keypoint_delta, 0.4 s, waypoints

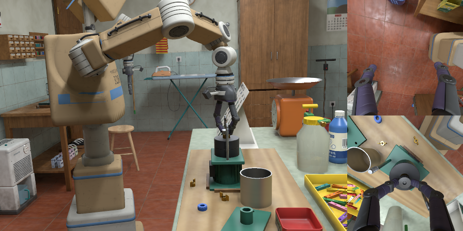R 159 271 1116, 0 100 0, -51 0 86, 24, tips 0 -21 146, 0 19 146. L -270 239 2062, 0 100 0, 15 0 -99, 126, tips 0 75 146, 0 -74 147. Base. Camera 470, -1 19 98, 100 5 0

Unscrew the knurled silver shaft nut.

R501500500503501536494501466t500518494i500478492 L500500500 B500500500
